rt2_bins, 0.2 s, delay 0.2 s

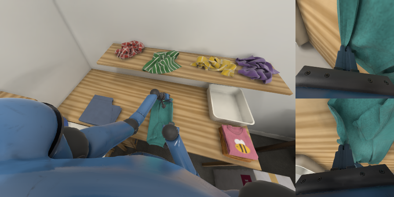R 355 -85 890, 40 -15 -90, -1 99 -17, 2. L 644 -58 810, 34 -62 -71, 0 75 -66, 3. Base. Camera 100 18 1576, 56 14 -82, 24 -97 0

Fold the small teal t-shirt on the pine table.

0 128 128 128 128 128 128 245 128 128 128 128 128 128 244 128 128 128
